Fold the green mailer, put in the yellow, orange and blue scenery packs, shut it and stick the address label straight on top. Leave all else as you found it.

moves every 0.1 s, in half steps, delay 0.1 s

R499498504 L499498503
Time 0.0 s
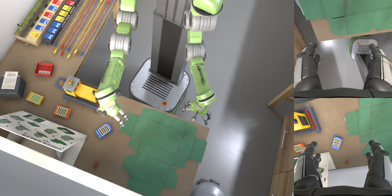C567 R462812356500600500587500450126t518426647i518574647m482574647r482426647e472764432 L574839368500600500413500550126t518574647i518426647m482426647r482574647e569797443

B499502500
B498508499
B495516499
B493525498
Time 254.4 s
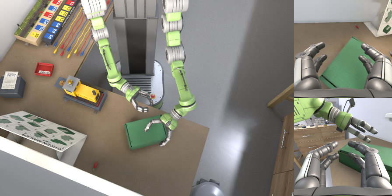C567 R508834377577505436436503423024t518480646i518520647m482520647r482480646e434820489 L516833335436552444427482566092t518554647i518446647m482447647r482553647e543809446

R535500509500492500500 L550500514500492500500 B500500478
R535500509500490500500 L546498511498492501500 B500500478
R533498509500492500500 L544498510500492500500 B500500480
R528498507500492500500 L538498510500492500500 B500500482
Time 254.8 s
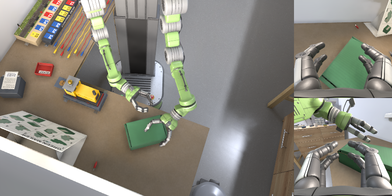C567 R508834376577505436436503423024t518480646i518520647m482520647r482480646e434821489 L516833335436552444427482566092t518554647i518446647m482447647r482553647e542810445

R524498506 L533498509500494500500 B500500485
R518498504500496500500 L524500508500496500500 B500500488
R512500504500496500500 L517498505 B500500492
L508498504499498498500 B500500496
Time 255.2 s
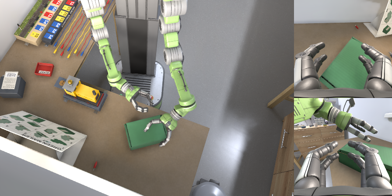C567 R508834376576505436435503424024t518480646i518520647m482520647r482480646e434821489 L516833335435551444427481566092t518554647i518446647m482447647r482553647e541810445

hold
hold
R496492499t500499500m500501500r500499500 L497498503501502497500t500499500r500499500
R481460490497502503500t500495500i500504500m500504500r500495500 L490496512504508482500t500493500i500505500m500505500r500494500
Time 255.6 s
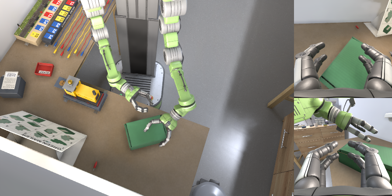C567 R508834376577505436436503423024t518480646i518520647m482520647r482480646e434821489 L516833334436552443427482566092t518554647i518446647m482447647r482553647e540810445

R462424477492504507500t500496500 L482492521506516464500t500488500i500511500m500511500r500488500
R442408474487504511500 L478488527506520453500i500511500m500511500r500488500
R428412477483506512500 L476490528508520450500t500494500i500511500m500511500r500488500
R419420476480508516500 L476490528508520452500t500496500i500512500m500512500r500488500
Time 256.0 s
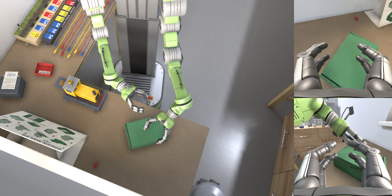C567 R503824373576505435435498424031t518476647i518523647m482523647r482476646e435819488 L514833337441563450430492571076t518545647i518453647m482454647r482545647e538808443

R414428474479508518500 L478490527508520452500t500496500i500512500m500512500r500488500
R409438471477506519500 L478490527508520452500t500493500i500512500m500512500r500488500
R403448471477506519500 L478492527508520452500t500489500i500512500m500513500r500488500
R399458473478506521500 L476492528508520452500t500488500i500513500m500513500r500488500
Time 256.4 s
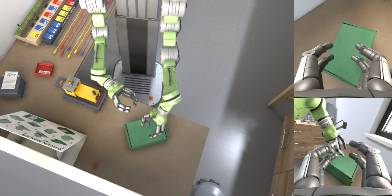C567 R483807367572504430433478429032t518476647i518524647m482524647r482476646e436817487 L509831344463585462443512581053t518538647i518468647m482469647r482530647e534803441

R394466477478506521500 L476492528508520452500t500487500i500513500m500513500r500488500
R390474482478504523500 L476490528508518452500t500487500i500513500m500513500r500488500
R389482487480504522500 L476496528509518454500t500487500i500506500m500506500r500494500
R387488492482504521500 L479518529507516461500t500489500i500506500m500505500r500495500
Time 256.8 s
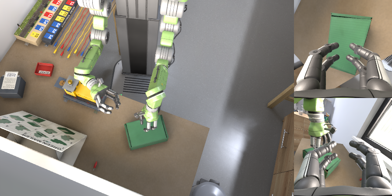C567 R461800362569504428436457437032t518476647i518524647m482524647r482476646e435817480 L505830349489595470461524589021t518521647i518484647m482485647r482515647e527800438

R387494498483506523500 L483538530505512473500t500497499i500507498m500507498r500493498
R387496505485506523500 L491532522503506486500t500498500i500503500m500502500r500498500
R389498510485506523500 L498512511501502496500t500498500i500501500
R391500516487506522500 Lm500499500
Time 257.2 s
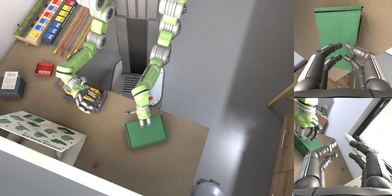C567 R438798361566505425442440445032t518476647i518524647m482524647r482476646e431817474 L502836354507596474475527593006t518513647i518491646m482491646r482509646e522800440

R390504520489506523500
R390506525491508522500
R392508530491508522500
R394510536493508522500
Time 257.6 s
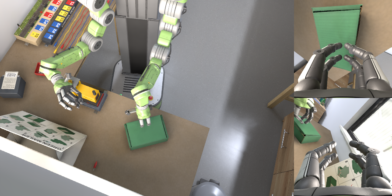C567 R414799365561509422450427453032t518476647i518524647m482524647r482476646e424816470 L502836355507596473475527593004t518510647i518490647m482490646r482510647e522801440

R395510538493508522500
R398510541494510524500
R400510547495510523500
R401512550497510520500
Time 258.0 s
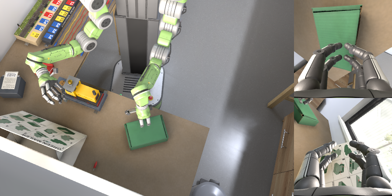C567 R392801372555513417460417460032t518476647i518524647m482524647r482476646e417814469 L502836355507596474475527593004t518510647i518490647m482490646r482510647e522801440

R402512552499512520500
R405512555499512522500
R407512559501514521500
R410514562501514521500
